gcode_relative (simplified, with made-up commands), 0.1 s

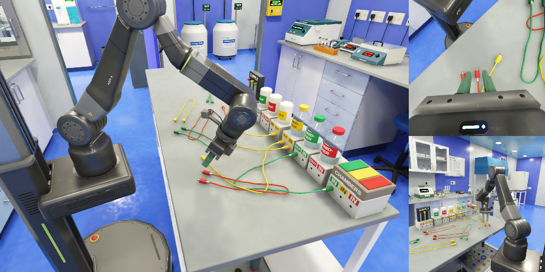R 404 -254 62, -30 36 -88, 77 63 0, 26. Base. Camera 125 -812 547, 37 77 -53, 90 -44 -2

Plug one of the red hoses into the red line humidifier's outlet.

G91 G1 X0.6 Y-0.8 Z-6.7
